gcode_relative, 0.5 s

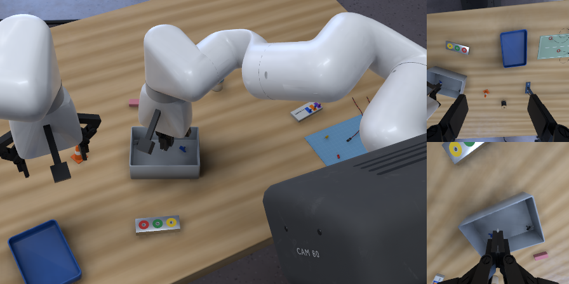R 511 -46 102, 0 0 -100, 71 71 -1, 1. L 423 187 256, 0 0 -100, 0 100 0, 89. Camera -180 216 1036, 54 -29 -79, -40 -91 7

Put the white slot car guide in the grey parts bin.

T1 G91 G1 X14.2 Y-4.4 Z-3.9 A0.0 B0.0 C0.0 S0.0
T2 G91 G1 X0.0 Y0.1 Z0.0
